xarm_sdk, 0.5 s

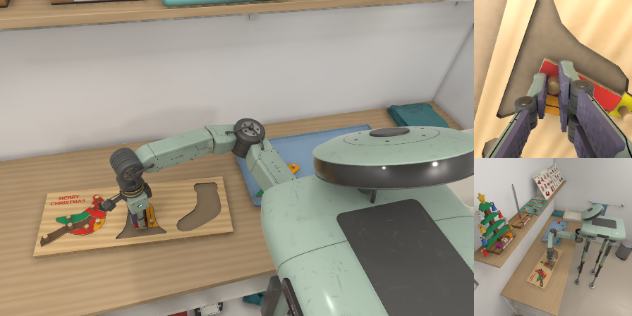R 491 437 40, 0 0 -100, 95 32 0, 11. Base. Camera -183 368 976, 66 -22 -72, -26 -96 6
arm.set_servo_cartesian([490.7, 437.0, 40.0, 179.9, 0.1, 108.7])
arm.set_gripper_position(75)
base.move(0.0, 0.0, 0.0)

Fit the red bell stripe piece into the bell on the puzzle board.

arm.set_servo_cartesian([492.2, 434.5, 35.7, 179.9, 0.1, 108.3])
arm.set_gripper_position(55)
